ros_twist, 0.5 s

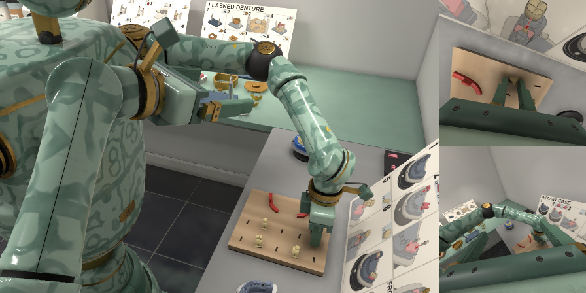R 370 -2 1287, 43 85 -29, 88 -47 -7, 110. L 559 126 892, 1 -1 -100, 11 -99 1, 22. Base. Camera 548 -469 1533, -29 76 -58, 94 35 0

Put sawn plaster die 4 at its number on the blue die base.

right_twist: {linear: {x: 0.000, y: 0.000, z: 0.000}, angular: {x: 0.00, y: 0.00, z: 0.00}}
right_gripper: {position: 0.110}
left_twist: {linear: {x: 0.000, y: 0.004, z: 0.021}, angular: {x: 0.00, y: -0.01, z: -0.02}}
left_gripper: {position: 0.000}
cmd_vel: {linear: {x: 0.000, y: 0.000}, angular: {z: 0.000}}
